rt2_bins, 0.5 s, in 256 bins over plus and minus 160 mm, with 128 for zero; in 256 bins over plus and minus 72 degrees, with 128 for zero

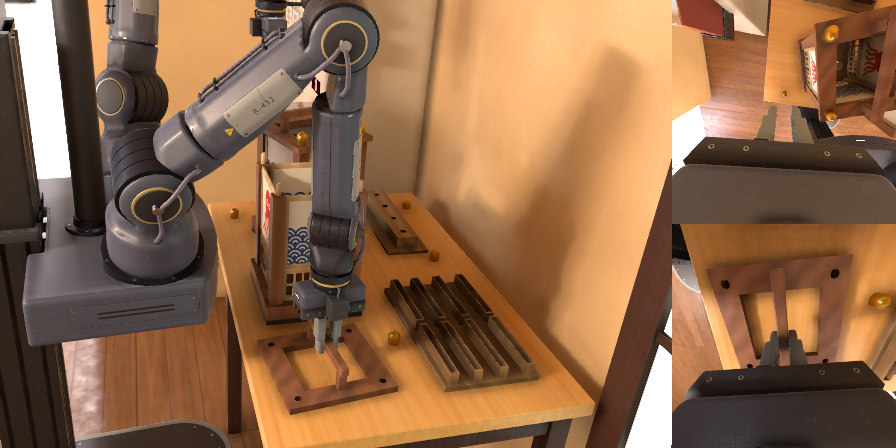R 331 -243 51, 0 0 -100, 100 5 0, 13. L 382 383 364, 1 0 -100, 0 -100 0, 20. Base. Camera -10 -1144 756, 32 84 -44, 94 -32 6

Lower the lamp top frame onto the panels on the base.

0 128 128 201 128 128 128 255 128 128 128 128 128 128 208 128 128 128
